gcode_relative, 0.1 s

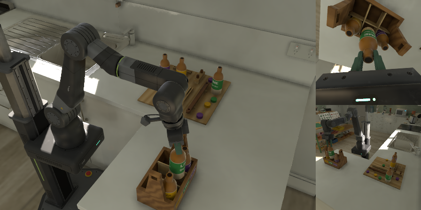R 636 -89 1158, 16 8 -98, -43 90 0, 25. Camera 827 -724 1924, -29 70 -65, 92 39 0

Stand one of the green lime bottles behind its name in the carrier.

G91 G1 X0.0 Y0.0 Z-0.6 A0.0 B0.0 C0.0 S0.0
